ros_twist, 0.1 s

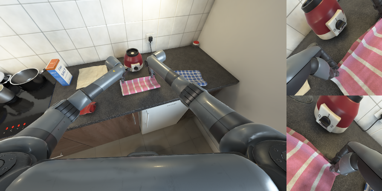R 730 -93 928, -22 -6 -97, 94 24 -23, 0, tips 16 41 124, 24 52 125, 6 50 126, -13 48 120. L 674 143 932, -22 -1 -98, -98 0 22, 0, tips 16 -40 124, 24 -52 125, 6 -50 125, -13 -48 121. Base. Head -2 55. Camera 121 -3 1510, 57 -2 -82, -3 -100 0

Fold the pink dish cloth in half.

right_twist: {linear: {x: 0.000, y: 0.000, z: 0.000}, angular: {x: 0.00, y: 0.00, z: 0.00}}
right_gripper: {position: 0.001}
right_thumb: {thumb_x: 0.000, thumb_y: 0.000, thumb_z: 0.000}
right_index: {index_x: 0.000, index_y: 0.000, index_z: 0.000}
right_middle: {middle_x: 0.000, middle_y: 0.000, middle_z: 0.000}
right_ring: {ring_x: 0.000, ring_y: 0.000, ring_z: 0.000}
left_twist: {linear: {x: -0.004, y: -0.001, z: -0.016}, angular: {x: 0.00, y: 0.00, z: 0.00}}
left_gripper: {position: 0.000}
left_thumb: {thumb_x: 0.000, thumb_y: 0.000, thumb_z: 0.000}
left_index: {index_x: 0.000, index_y: 0.000, index_z: 0.000}
left_middle: {middle_x: 0.000, middle_y: 0.000, middle_z: 0.000}
left_ring: {ring_x: 0.000, ring_y: 0.000, ring_z: 0.000}
cmd_vel: {linear: {x: 0.000, y: 0.000}, angular: {z: 0.00}}
head: {pan: 0.00, tilt: 0.00}
